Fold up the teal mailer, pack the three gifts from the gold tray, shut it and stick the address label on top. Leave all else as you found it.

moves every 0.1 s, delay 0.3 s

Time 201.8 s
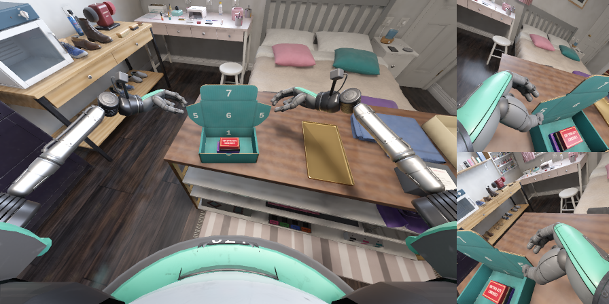C554 R545594371414551495495501600030t515524624i524570626m506569626r490540566l479539560e608574267 L458593370587550498498499400030t515476625i524431625m506431625r490460566l479461560e396574265 E500552

R492501500 L509501500
R497500500
hold
Rt500503500i500496500m500497500 Lt500496500i500503500m500503500
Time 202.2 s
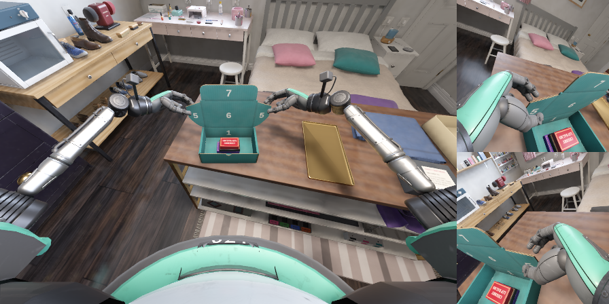C554 R540595370414551495495501600030t515524624i524570626m506569626r490540566l479539560e606575267 L464594370587550498498499400030t515476625i524431625m506431625r490460566l479461560e398575265 E500552

Rt500505500i500494500m500494500 Lt500494500i500505500m500505500
Rt500505500i500494500 Li500505500m500505500
Rt500504500i499494500m500494500 Lt500495500i500505500m500505500
Rt500504500i499494500m500494500 Lt500495500i500505500m500505500
